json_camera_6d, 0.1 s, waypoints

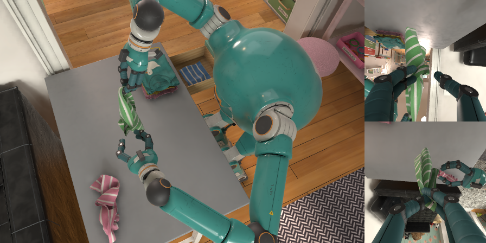R -167 -101 836, -37 65 66, 55 73 -40, 0, tips 0 3 142, 12 1 147, -12 5 148. L -167 57 924, -45 -56 69, -88 42 -24, 34, tips 0 26 146, 12 -25 147, -12 -25 146. Base. Camera 1740, 2 -50 -87
{"right": {"position": [-0.167, -0.101, 0.836], "rotation": [0.744, -0.218, 0.631, 0.554, 0.730, -0.400], "gripper": 0.000, "thumb": [0.000, 0.003, 0.142], "index": [0.012, 0.001, 0.147], "middle": [-0.012, 0.005, 0.148]}, "left": {"position": [-0.167, 0.057, 0.924], "rotation": [0.154, 0.714, 0.683, -0.878, 0.416, -0.237], "gripper": 0.034, "thumb": [0.000, 0.026, 0.146], "index": [0.012, -0.025, 0.147], "middle": [-0.012, -0.025, 0.146]}, "base": [0.000, 0.000, 0.000]}

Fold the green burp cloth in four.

{"right": {"position": [-0.167, -0.101, 0.836], "rotation": [0.738, -0.228, 0.635, 0.565, 0.724, -0.397], "gripper": 0.000, "thumb": [0.000, 0.021, 0.130], "index": [0.012, -0.019, 0.136], "middle": [-0.012, -0.016, 0.136]}, "left": {"position": [-0.187, 0.042, 0.945], "rotation": [0.152, 0.713, 0.685, -0.877, 0.417, -0.239], "gripper": 0.034, "thumb": [0.000, 0.026, 0.146], "index": [0.012, -0.025, 0.147], "middle": [-0.012, -0.025, 0.146]}, "base": [0.000, 0.000, 0.000]}
